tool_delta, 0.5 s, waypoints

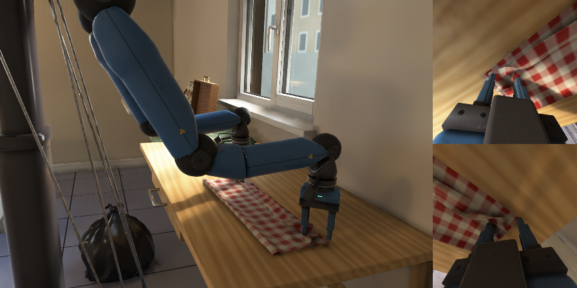R 269 434 802, 0 100 0, 92 0 -39, 52. L 95 435 1233, 0 100 0, -46 0 -89, 42. Base. Camera 1264, 0 25 97, 100 -2 0

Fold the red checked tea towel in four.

R500536450 L500465450500500500510 B500500500
